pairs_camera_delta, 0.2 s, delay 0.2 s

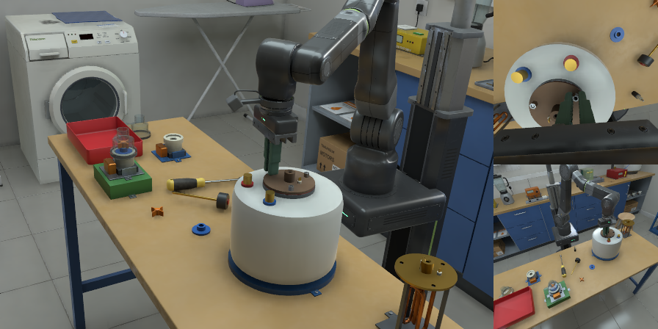R 51 5 1151, -5 91 41, -38 -40 83, 9. Camera 698, 5 -91 -42

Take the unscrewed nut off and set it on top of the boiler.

position x=-1 y=-2 z=-1 rotation rx=+1.4 ry=-20.1 rz=-8.9 grip=-9
